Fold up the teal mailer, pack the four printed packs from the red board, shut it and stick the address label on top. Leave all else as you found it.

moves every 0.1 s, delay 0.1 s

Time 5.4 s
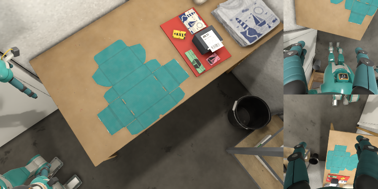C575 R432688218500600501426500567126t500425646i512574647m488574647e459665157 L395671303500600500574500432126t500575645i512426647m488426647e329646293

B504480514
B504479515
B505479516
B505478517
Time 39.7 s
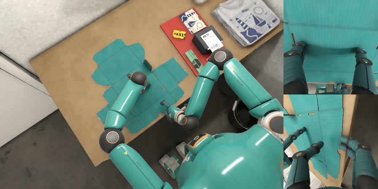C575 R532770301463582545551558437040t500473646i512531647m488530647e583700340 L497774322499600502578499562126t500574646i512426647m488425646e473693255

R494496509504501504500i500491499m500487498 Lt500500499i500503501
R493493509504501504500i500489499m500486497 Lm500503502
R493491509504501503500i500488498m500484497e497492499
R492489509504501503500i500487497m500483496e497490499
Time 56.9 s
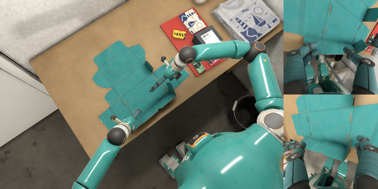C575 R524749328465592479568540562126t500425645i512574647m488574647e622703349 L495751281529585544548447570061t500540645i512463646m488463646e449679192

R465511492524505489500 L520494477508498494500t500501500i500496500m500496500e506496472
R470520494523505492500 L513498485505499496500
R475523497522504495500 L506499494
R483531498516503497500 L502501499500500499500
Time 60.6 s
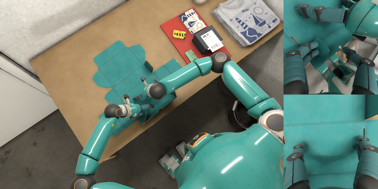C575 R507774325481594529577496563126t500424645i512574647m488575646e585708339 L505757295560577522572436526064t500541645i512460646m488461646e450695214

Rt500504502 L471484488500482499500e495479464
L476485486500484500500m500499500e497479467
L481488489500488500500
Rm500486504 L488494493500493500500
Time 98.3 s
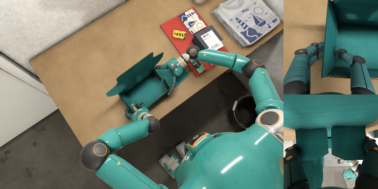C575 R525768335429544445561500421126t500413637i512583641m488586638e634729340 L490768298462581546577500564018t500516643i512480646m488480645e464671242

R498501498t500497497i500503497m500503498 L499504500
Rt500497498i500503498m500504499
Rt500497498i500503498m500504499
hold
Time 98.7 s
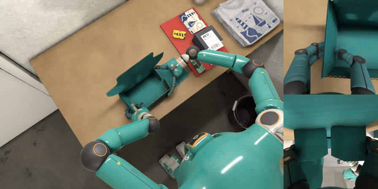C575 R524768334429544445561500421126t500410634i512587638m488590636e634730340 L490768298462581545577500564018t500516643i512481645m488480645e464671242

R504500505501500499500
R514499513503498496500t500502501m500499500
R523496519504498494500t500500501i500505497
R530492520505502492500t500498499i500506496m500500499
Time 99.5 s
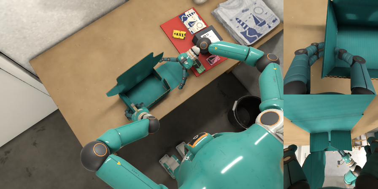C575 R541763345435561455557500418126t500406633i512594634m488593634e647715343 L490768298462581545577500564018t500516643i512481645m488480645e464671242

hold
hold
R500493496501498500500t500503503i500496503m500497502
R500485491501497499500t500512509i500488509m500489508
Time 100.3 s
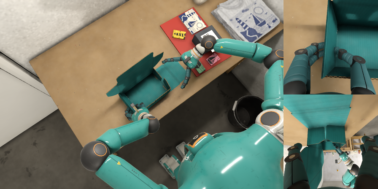C575 R543756342439565455560501420126t500417641i512583642m488584641e649710344 L490768298462581545577500564018t500515643i512481645m488481645e464671242

R494485488501497499500t500509503i500489503m500489504
R491486488500497499500t500507501i500489501m500491502
R488489488500498499500i500488500m500487500
R485492489t500504500i500489500m500488500
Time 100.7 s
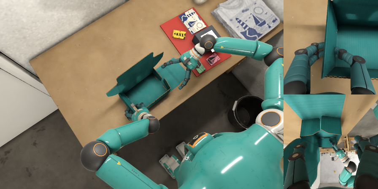C575 R540749336442567453563500423122t500429646i512567647m488570647e646706345 L490768298462581545577500564018t500515643i512481645m488481645e464671242

R483494489t500508499i500489499m500489499
R483495490t500509500i500489500m500489500
R482495490t500509499i500488500m500488500
R482497490t500508499i500487500m500488500
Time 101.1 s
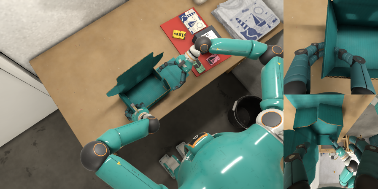C575 R533745331443567453564500423096t500439646i512552646m488553647e639706347 L490768298462581545577500564018t500515643i512481645m488481645e464671242

R482497490500499501500t500509500i500488500m500488500
R482497490500499502500t500509500i500488500m500488500
R482497490501498503500t500510500i500488500m500488500
R482497490501498503500t500510500i500488500m500488500
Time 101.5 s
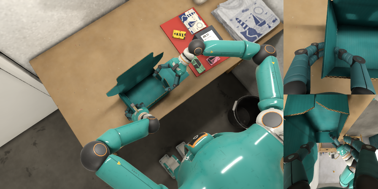C575 R526744327442566452565501424075t500447646i512539647m488541647e634707348 L490768298462581545577500564018t500515643i512481645m488481645e464671242

R482498491501497504500t500510500i500488500m500488500
R483499490502497505500t500510500i500488500m500488500
R483499490502496506500t500512500i500488500m500488500
R482499491502496507500t500512500i500488500m500488500
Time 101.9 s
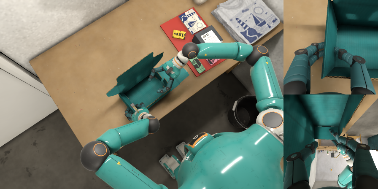C575 R518743322440564451568507427050t500459646i512525647m488527647e627710348 L490768298462581545577500564018t500515643i512481645m488481645e464671242

R481500491502495508500t500512500i500495500m500489500
R482500491502495508500t500512500i500495500m500494500
R482500491502495508500t500512500i500497500m500496500
R483500491503496508500t500512500
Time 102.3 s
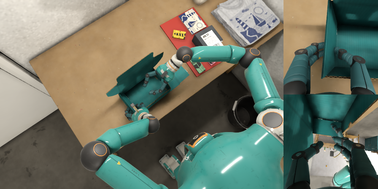C575 R510743317437558448572517432025t500473646i512516647m488515647e621714347 L490768298462581545577500564018t500515643i512481645m488481645e464671242

R483501491502496508500t500507498i500493498m500493498
R483502492502496508500t500503500i500499500m500499500
R483503492502496508500t500507497i500495498m500495498
R484503493502497508500t500516494i500490496m500490496
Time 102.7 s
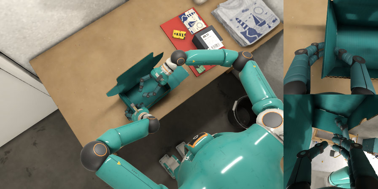C575 R502743313434552445573528438009t500484645i512511646m488511646e615719345 L490768298462581545577500564018t500515643i512481645m488481645e464671242

R484503493502497507500t500501500i500500499m500501500
R484503494502497507500t500496503i500505502m500505502
R485504494501497507500t500492504
R486504494500498505500
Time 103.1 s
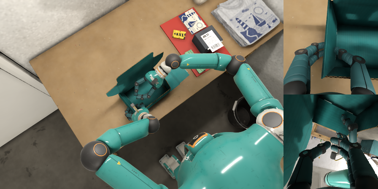C575 R495744310432546443573538443002t500489644i512509645m488509645e610723342 L490768298462581545577500564017t500515643i512481645m488481645e464671242

R487504495500499504500
R487503495500499504500
R488504495499500503500
R488503495499500502500
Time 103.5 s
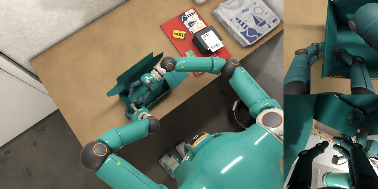C575 R489745307430541441571543445010t500486645i512513647m488513647e605727339 L490768298462581545577500564017t500515643i512481645m488481645e464671242

R488503496499500501500
R489503496499500501500
R493502497499500501500
hold
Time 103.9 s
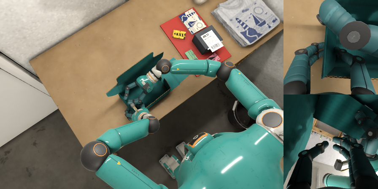C575 R484746305429538440571544444010t500486645i512513647m488513647e600729336 L490768298462581545577500564017t500515643i512481645m488481645e464671242

hold
hold
R500501500
hold
hold
R500500500
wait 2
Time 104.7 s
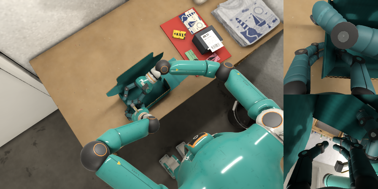C575 R484747304429538440570544444010t500486645i512513647m488513647e600730336 L490768298462581545577500564017t500515643i512481645m488481645e464671242

R494503498500501500500 Lt500480490i500515495m500517494
R489505496500502500500 Lt500478488i500516494m500519493
R491508495 Lt500476487i500518494m500521492
R496510498
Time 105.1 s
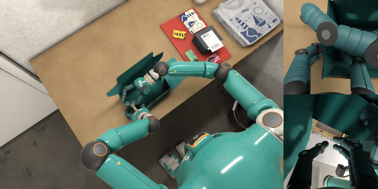C575 R481748303428537442569544443010t500486645i512513647m488513647e598730335 L489768298462581545577500564016t500515643i512482645m488481645e464672242

R499507500 Lm500520493
R500503500
hold
R500500500
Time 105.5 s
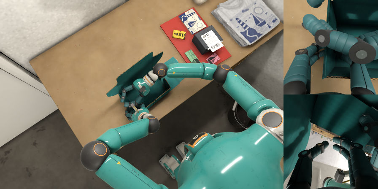C575 R480750303428538442569544443010t500486645i512513647m488513647e597731334 L489768298462581545577500564015t500514643i512482645m488482645e464672242

hold
hold
hold
R500499501
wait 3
R500502500
R500505500
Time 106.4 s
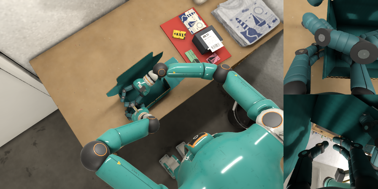C575 R480750303428538442569544443010t500486645i512513647m488513647e597731334 L489768298462581545577500564015t500514643i512482645m488482645e464672242

R500507500
R501507501
R502509502
R502511503
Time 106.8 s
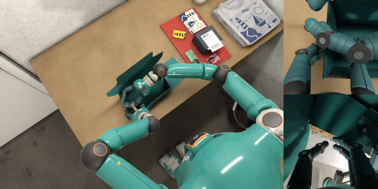C575 R480751303428537441569544443009t500486645i512512646m488513647e597732334 L489768298462581545577500564015t500514643i512482645m488482645e464672242

R501513504
R501516505i500505502
R500517505i500507502
Ri500509503
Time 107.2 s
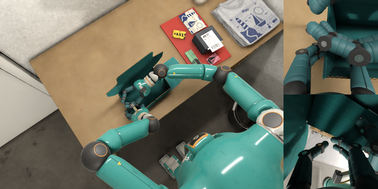C575 R481752302428536441569543442007t500486645i512507644m488513647e597733333 L489768298462581545577500564013t500513643i512483645m488483645e464672242

Ri500511504
Ri500512505
Ri500513505
R500517506i500514505
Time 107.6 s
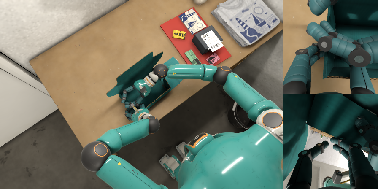C575 R481752302428536441569543442007t500486645i512507644m488513647e597733333 L489768298462581545577500564012t500513643i512483645m488483645e464672242

R500518505i500515505
R500519505i500516506
Ri500518506
Ri500519506
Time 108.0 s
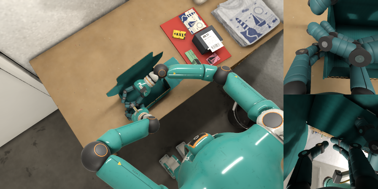C575 R481752302428536441569543442007t500486645i512507644m488513647e597733333 L489768298462581545577500564012t500512643i512483645m488483645e464672242

Ri500520506
Ri500521506
Ri500522506
Ri500523506
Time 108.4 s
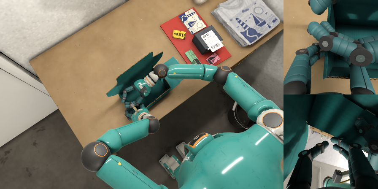C575 R481752302428536441569543442007t500486645i512508645m488513647e597733333 L489768298462581545577500564011t500512642i512484645m488484645e464672242

Ri500523506
Ri500524506
R499517503i500525506
R498511502i500525506
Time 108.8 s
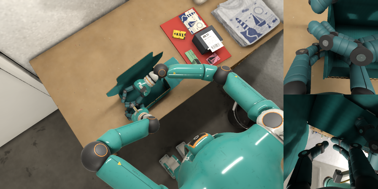C575 R481752303428536441569543442008t500486645i512509645m488513647e597733333 L489768298462581545577500564011t500511642i512484645m488484645e464672242

R498509501i500525506
R499509500501500500500i500524505
hold
hold
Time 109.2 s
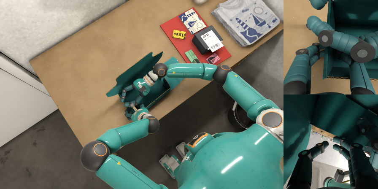C575 R480751303428537442569543442010t500486645i512514648m488513647e597732334 L489768298462581545577500564011t500511642i512484645m488484645e464672242

Ri500520503
hold
Ri500519503
Ri500518503
hold
R501513498i500517503
R501515499
R501518499i500517503 Lt500481489
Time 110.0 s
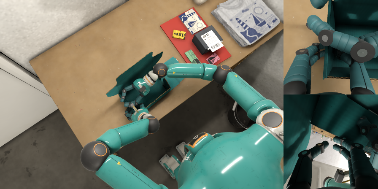C575 R480751303427536442569544442010t500486645i512515647m488513647e597732334 L489768298462581545577500564011t500511642i512484645m488484645e464672242

R502520500
R503521502
R503521503
R502522503
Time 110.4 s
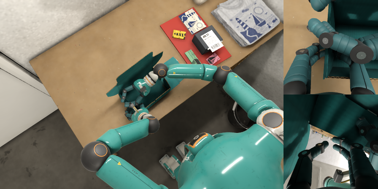C575 R481752303427536441569544442009t500486645i512511646m488513647e597733333 L489768298462581545577500564010t500511642i512484645m488484645e464672242

Ri500521505
hold
R501522503i500522506 Li500514495m500518493
Ri500523506 Lt500483490
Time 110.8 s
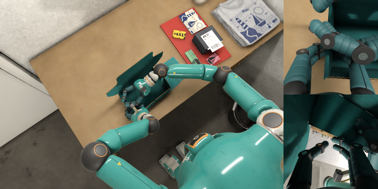C575 R481752303427535441569543442009t500486645i512511645m488513647e598733333 L489769298462581545577500564008t500509642i512485645m488485644e464672242

hold
Ri500524506
hold
Ri500525506
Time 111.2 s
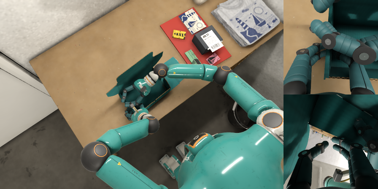C575 R481752303428536441569543442009t500486645i512511646m488513647e598733333 L489769298462581545577500564006t500508641i512485645m488485644e464672242

Lt500485491i500514495
Ri500525506
Ri500526506 Lm500518492
R501522502
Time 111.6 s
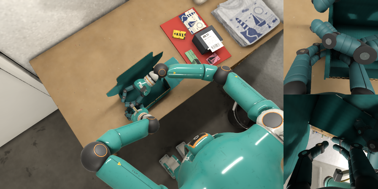C575 R481752303427536441569543442009t500486645i512511646m488513647e598733333 L489769298462581545576500564006t500508641i512486645m488485644e464672242

L502502502
Lm500517493
Ri500526506
hold
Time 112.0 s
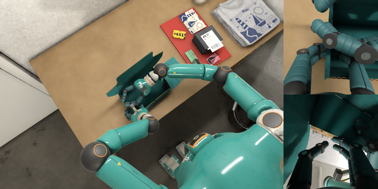C575 R481752303427536441569543442009t500486645i512512646m488513647e598733333 L489769298462581545576500564005t500508641i512486644m488486644e464672241

Ri500527505
hold
hold
Ri500527505 Lt500483491i500516495m500520492
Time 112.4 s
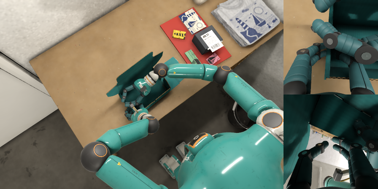C575 R481752303427536441569543442009t500486645i512512647m488513647e598733333 L489769298462581545576500564004t500507641i512486644m488486644e464672241

Ri500528505 Lt500484491
L499501501500500500500i500516494
hold
Lt500483490
Ri500528504
